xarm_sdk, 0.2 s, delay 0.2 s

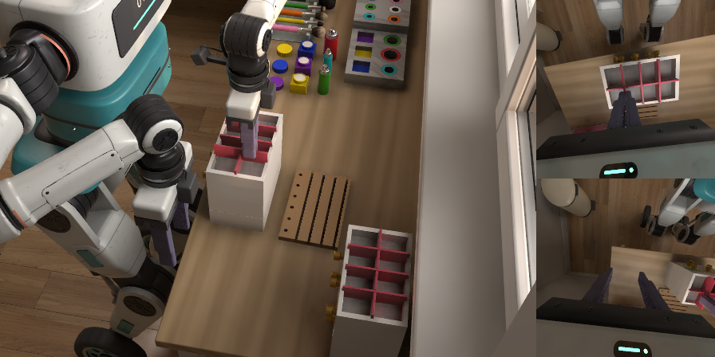R 321 -330 227, 0 0 -100, -9 100 0, 60. L 360 -73 186, 0 0 -100, -9 100 0, 3. Base. Camera 638 -865 1090, -19 62 -76, 95 30 0
right.set_servo_cartesian([320.8, -329.7, 226.9, 179.9, 0.0, -175.0])
right.set_gripper_position(401)
left.set_servo_cartesian([359.9, -72.5, 186.5, -179.9, 0.1, -174.9])
left.set_gripper_position(21)
base.move(0.0, 0.0, 0.0)

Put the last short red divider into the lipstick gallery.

left.set_servo_cartesian([359.4, -74.0, 184.7, -179.9, 0.1, -174.9])
left.set_gripper_position(1)
base.move(-0.1, 0.0, 0.0)
